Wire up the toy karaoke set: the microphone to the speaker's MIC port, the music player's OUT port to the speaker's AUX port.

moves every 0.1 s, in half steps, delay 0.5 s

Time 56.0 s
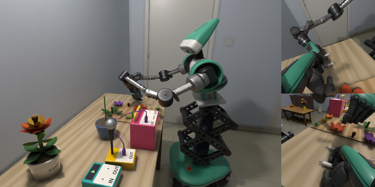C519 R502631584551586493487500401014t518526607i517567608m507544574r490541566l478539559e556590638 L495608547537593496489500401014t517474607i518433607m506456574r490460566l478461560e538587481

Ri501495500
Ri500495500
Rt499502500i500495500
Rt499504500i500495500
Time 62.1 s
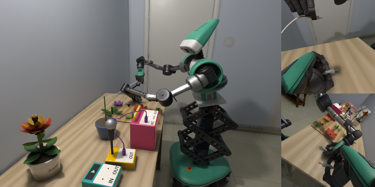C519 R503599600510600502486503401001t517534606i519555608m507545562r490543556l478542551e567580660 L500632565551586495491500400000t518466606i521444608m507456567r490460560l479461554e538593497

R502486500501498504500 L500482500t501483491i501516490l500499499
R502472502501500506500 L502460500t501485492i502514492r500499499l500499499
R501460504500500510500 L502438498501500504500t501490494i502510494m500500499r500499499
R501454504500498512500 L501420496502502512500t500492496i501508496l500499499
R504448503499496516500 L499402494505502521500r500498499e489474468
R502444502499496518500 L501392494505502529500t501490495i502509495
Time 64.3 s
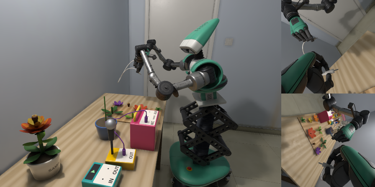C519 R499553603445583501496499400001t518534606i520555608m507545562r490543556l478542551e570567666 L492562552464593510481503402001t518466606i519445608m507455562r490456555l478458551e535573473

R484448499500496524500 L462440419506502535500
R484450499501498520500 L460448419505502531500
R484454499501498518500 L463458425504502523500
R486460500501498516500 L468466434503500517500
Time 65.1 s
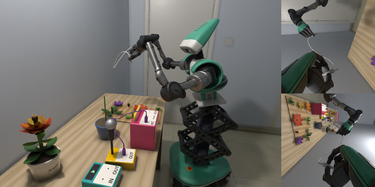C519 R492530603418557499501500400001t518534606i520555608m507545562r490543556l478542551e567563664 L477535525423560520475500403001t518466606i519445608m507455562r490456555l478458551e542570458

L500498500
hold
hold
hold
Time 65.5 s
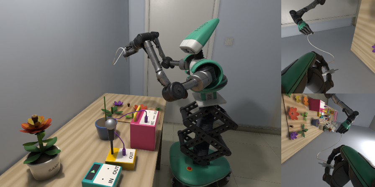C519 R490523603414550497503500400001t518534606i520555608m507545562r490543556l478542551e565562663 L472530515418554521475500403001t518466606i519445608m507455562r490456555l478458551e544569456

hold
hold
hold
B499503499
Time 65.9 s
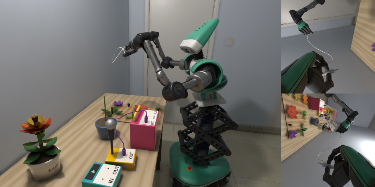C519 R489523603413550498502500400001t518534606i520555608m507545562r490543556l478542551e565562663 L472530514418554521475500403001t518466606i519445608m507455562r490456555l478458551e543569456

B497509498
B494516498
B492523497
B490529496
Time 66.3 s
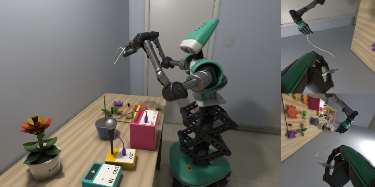C519 R489523603413550498502500400001t518534606i520555608m507545562r490543556l478542551e565562663 L472530514418554521475500403001t518466606i519445608m507455562r490456555l478458551e543569456

B489534495
B487538495
B485543494
B484547493
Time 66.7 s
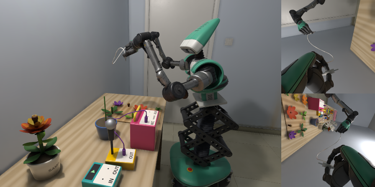C519 R491523599413550498502499400001t518534606i520555608m507545562r490543556l478542551e567562656 L473530511418554521475500403001t518466606i519445608m507455562r490456555l478458551e544569450

B483550492
B482553493
B481555492
B481555492
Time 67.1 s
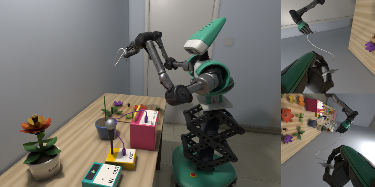C519 R495523585413550499500499400001t518534606i520555608m507545562r490543556l478542551e572562640 L475530497419554522473500404001t518466606i519445608m507455562r490456555l478458551e546569434

B481555492
B482555492
B482553492
Lt500491496 B483551493
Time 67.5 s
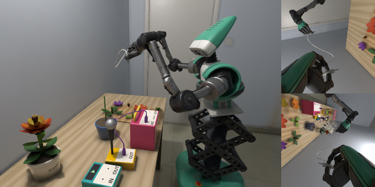C519 R501523565413550501498500400001t518534606i520555608m507545562r490543556l478542551e580562618 L479530477419554524471500404001t518466606i519445608m507455562r490456555l478458551e549569413

B484548494
L502498502500500502500 B485544494
L500500502 B486540494
B488535495
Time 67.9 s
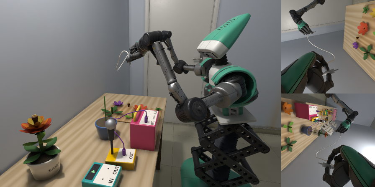C519 R507523543413550504496500400001t518534606i520555608m507545562r490543556l478542551e587562595 L483530456420554526469500405001t518466606i519445608m507455562r490456555l478458551e551569390

B490530496
B492524497
B494518497
B496511498
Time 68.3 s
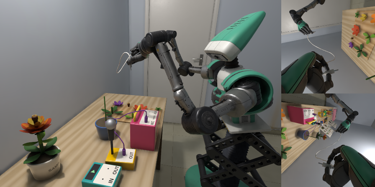C519 R511523524413550505494500400001t518534606i520555608m507545562r490543556l478542551e592562576 L486530438420553528467500406001t517466607i519445608m507455562r490456555l478458551e552569372

hold
hold
hold
hold
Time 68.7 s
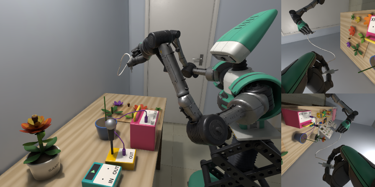C519 R513523513413550506493500400001t518534606i520555608m507545562r490543556l478542551e594562565 L487530427420553529466500406001t517466607i519445608m507455562r490456555l478458551e553569361

Rt502508497
hold
hold
hold
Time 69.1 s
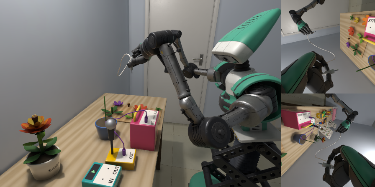C519 R514523512414550507492500400001t518534606i520555608m507545562r490543556l478542551e595562564 L487530426420553529465500406001t517466607i519445608m507455562r490456555l478458551e553569360

hold
hold
R502500474 L502500472
R503504448 L503502442
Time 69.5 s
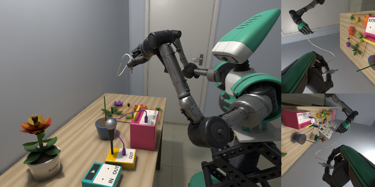C519 R514523512414550507492500400001t518534607i520555608m507545562r490543556l478542551e595562564 L487530426420553529466500406001t517466607i519445608m507455562r490456555l478458551e553569360

R505506422 L505510416500498500500
R504506406500498502500 L504518402
R504506400500496502500 L504530398500498502500
R504508400 L502538400t501489494i501509495
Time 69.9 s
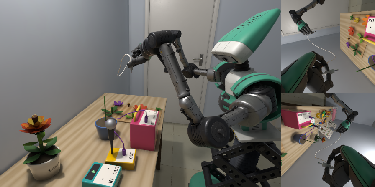C519 R514523512414550507492500400001t518534607i520555608m507545562r490543556l478542551e594562563 L487530425420553529465500406001t517466607i519445608m507455562r490456555l478458551e553569359

R506508402500496502500 L500548406500498500500t502488493i502511494
R506508402 L499558412500496500500t502486492i503512492
R504508402500496502500 L497570422500496502500t502484491i503514491
R504508402 L492578427500496502500t502483490i503515490
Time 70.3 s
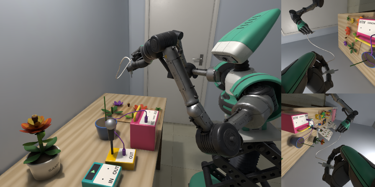C519 R514524494413549506493500400001t518534607i520555608m507545562r490543556l478542551e587561558 L488533407420552528466500406001t517466607i519445608m507455562r490456555l478458551e561573350

R504508402500498502500t502509495 L488586437500496500500t503482489i504516489
R504508402500496502500i501491495 L485590447500496500500
R506508402500496502500t502511494i501490493 L482594459500494502500i503516489
R506508404500498502500t501513493i501488492 L478598469500494502500
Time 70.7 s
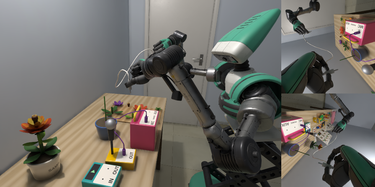C519 R514526473413549504495500400001t518534607i520555608m507545562r490543556l478542551e578558548 L488545387419551527468500405000t517466606i519445608m507455562r490456555l478458551e572580343

R505506414500498502500t501515492i500486491 L473600478500494502500
R504506428500498502500t502516491i502485490 L469600488500494502500t502484491i503515491
R503504448500498502500t502517490i502484489 L460598502500494502500t501486492i502513492
R502502464t502516491i503485490 L455592511500496502500t502485491i503514491
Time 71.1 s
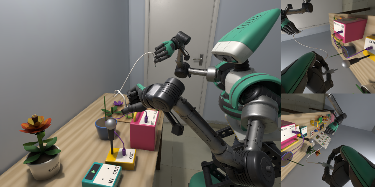C519 R515528451412548502498500400001t519534607i521555608m507545562r490543556l478542551e571555535 L485563374417550526471500404000t517465606i519445608m507455562r490456555l478458551e579590343

R501500482t501511495i502489494r500501499l500500499 L453576519500496502500t502483490i503515490
Rt501507497i502492496 L455558521t502482489i503516489
Ri501492495 L463538522
L471522516
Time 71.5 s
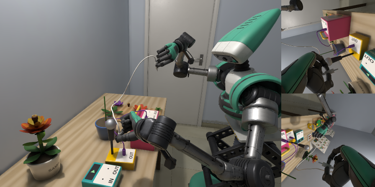C519 R515530433412548501499500400000t519535606i519555608m507545562r490543556l478542551e567552524 L478586369415548522475500403000t517465606i519445608m507455562r490456555l478458551e582599347

Rl500500501 L485508509
Lt501486492i502513492
Lt501491495i502509495
L500498500t500492496i501508496
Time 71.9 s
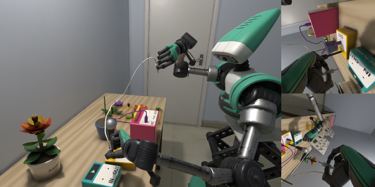C519 R515530430412547501499500400001t519534607i521555608m507545562r490543555l478542550e567551522 L468601373414547521476500403000t517465606i519445608m507455562r490456555l478458551e578602353

R500500500
hold
hold
hold
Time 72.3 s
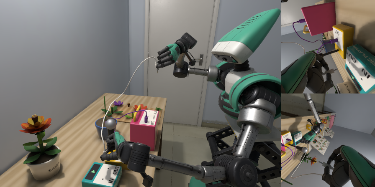C519 R515530430412547501499500400001t519534606i519555608m507545562r490543555l478542551e567551522 L466603375414547521477500403000t517465606i520445608m507455562r490456555l478458551e577602354

hold
hold
Rt500508496l501500500
L502500500
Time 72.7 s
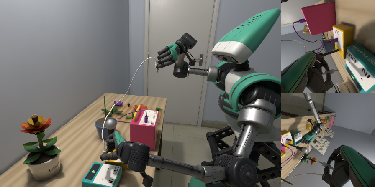C519 R515530430412547501499500400001t519534606i519555608m507545562r490543555l478542551e567551522 L465603375414547520477500403001t516466607i519445608m507455562r490456555l478458551e577601354

L504510502502500502500
L506522504504500502500
L506530506506500502500
L506530504506498502500
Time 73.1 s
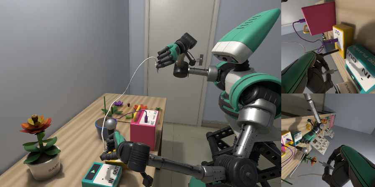C519 R515530430412547501499500400001t519534606i519555608m507545562r490543555l478542551e567551522 L465603375414547520477500403001t516466607i519445608m507455562r490456555l478458551e577601354

L504526502
L502518502
L500510500
L500504500
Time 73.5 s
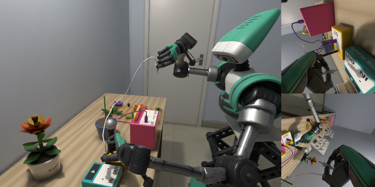C519 R515530430412547501499500400000t519535606i519555608m507545562r490543555l478542551e567551522 L466606376414546521477501403001t516466607i519445608m507455562r490456555l478458551e579604355

Rt499507497
hold
hold
L502502500
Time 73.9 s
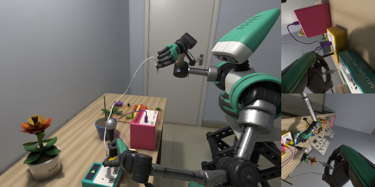C519 R515530430412547501499500400000t519535606i519555608m507545562r490543555l478542551e567551522 L467611376413545522477503403001t516466607i519445608m507455562r490456555l478458551e580606356

L502506500t502491495
L502508500
L502508500
L502508500
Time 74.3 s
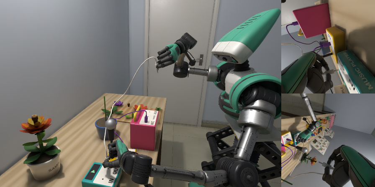C519 R515530430412547501499500400001t518534606i519555608m507545562r490543555l478542551e567551522 L467612376413545522477503403001t516466607i519445608m507455562r490456555l478458551e580606356

L500506500
L500504500
hold
hold
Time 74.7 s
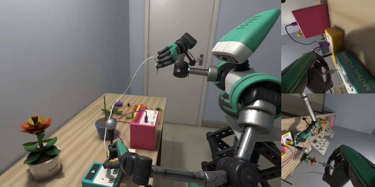C519 R515530430412547501499500400001t518534607i519555608m507545562r490543555l478542551e567551522 L467613376413545522477503403001t517466607i519445608m507455562r490456555l478458551e581607357

L502504498506500498500t503490494i502509494
L502506494514500497500t503488493i502511493
L504510492516500497500t503486492i501512492
L505514490514500497500t504484491i501514491
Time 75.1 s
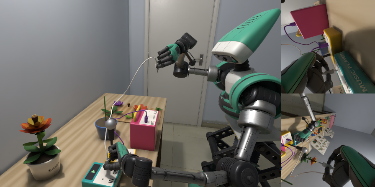C519 R515530430412547501499500400001t518534607i519555608m507545562r490543555l478542551e567551522 L467614376413545522477503403001t516466606i519445608m507455562r490456555l478458551e581607357

L504516492510500497500t505483490i503515490
L502516494t504482489i503516489
L502520496
L502524496
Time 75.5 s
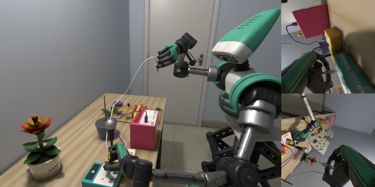C519 R515530430412547501499500400001t518534607i519555608m507545562r490543555l478542551e567551522 L467615376414544525477510403000t516465606i520445608m507455562r490456555l478458551e580607358

L502528496
L502530496
L500528498
L500526498
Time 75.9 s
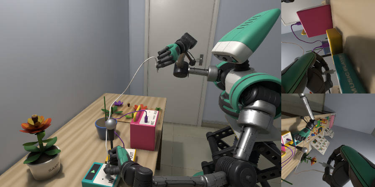C519 R515530430412547501499500400001t518534607i519555608m507545562r490543555l478542551e567551522 L468616375414544527477516404000t515465606i519444608m507455562r490456555l478458551e580608358

hold
hold
hold
hold
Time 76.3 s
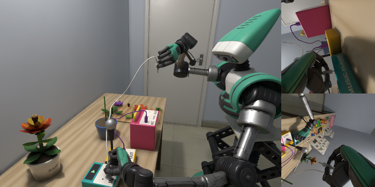C519 R516530430412547501499500400001t518534607i519555608m507545562r490543555l478542551e567551522 L468617374414543527477516404000t513464605i518443609m507455562r490456555l478458551e580608358

hold
hold
hold
L504520496
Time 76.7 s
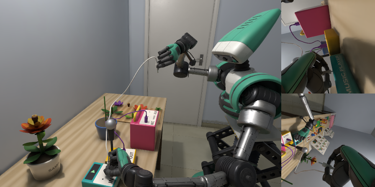C519 R516530430412547501499500400001t518534607i519555608m507545562r490543555l478542551e567551522 L468618374414544527478516404000t513464605i518443609m507455562r490456555l478458551e580608359

L506520496
L508522494
L508524494
L508524494
L506522494
L504522496
L502520498t506485491i504519485
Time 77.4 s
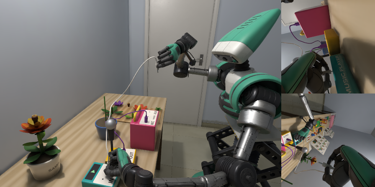C519 R515530430412547501499500400001t518534607i519555608m507545562r490543555l478542551e567551522 L468618374414543527478516404000t513464605i518443609m507455562r490456555l478458551e581608358

hold
hold
hold
L502510498t504489494i503515490
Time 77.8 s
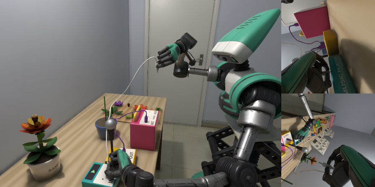C519 R515530430412547501499500400001t518534607i519555608m507545562r490543555l478542551e567551522 L469619374414544527477516404000t513463605i518442611m507455562r490456555l478458551e581609359

Rt499508496 L502506498t502496498i501506497
L502502500t500501500i500499500
L500498502
L498490502t500502500i500497500
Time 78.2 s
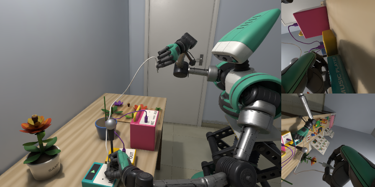C519 R515530430412547501499500400001t518534607i519555608m507545562r490543555l478542551e567551522 L468620374414544527478516404000t514463605i519442610m507455562r490456555l478458551e581609359

L494482502t500503500i500497500
L492478502t501506500i500493499m500500502r500501501l500501501
L492480504t502506502i499494498m500501506r500503503l501503503
L496488502t502504501i499497498m500502507r500501505l500501504
